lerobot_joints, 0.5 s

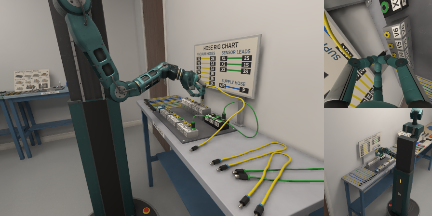R joints -107 13 99 -53 -58 -90, 9 549 1029, -9 72 -69, -80 -47 -38, 3, tips 0 -10 151, 7 4 149, -10 6 151. Torso joints 790. Base. Camera 778 65 1230, -91 30 -30, 33 94 -6
{"j1.pos": -106.9, "j2.pos": 12.7, "j3.pos": 98.6, "j4.pos": -52.5, "j5.pos": -57.6, "j6.pos": -89.7, "grip.pos": 2, "thumb_x.pos": 0.0, "thumb_y.pos": -9.8, "thumb_z.pos": 151.4, "index_x.pos": 7.1, "index_y.pos": 4.1, "index_z.pos": 149.1, "middle_x.pos": -9.8, "middle_y.pos": 5.6, "middle_z.pos": 151.5, "t1.pos": 789.9, "forward.pos": 0.0, "left.pos": 0.0, "turn_left.pos": 0.0}

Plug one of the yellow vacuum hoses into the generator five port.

{"j1.pos": -107.6, "j2.pos": 11.8, "j3.pos": 96.4, "j4.pos": -56.5, "j5.pos": -56.0, "j6.pos": -84.9, "grip.pos": 0, "thumb_x.pos": 0.0, "thumb_y.pos": -6.6, "thumb_z.pos": 149.8, "index_x.pos": 6.2, "index_y.pos": 3.2, "index_z.pos": 148.4, "middle_x.pos": -3.9, "middle_y.pos": 2.7, "middle_z.pos": 148.2, "t1.pos": 789.9, "forward.pos": 0.1, "left.pos": 0.0, "turn_left.pos": 0.0}
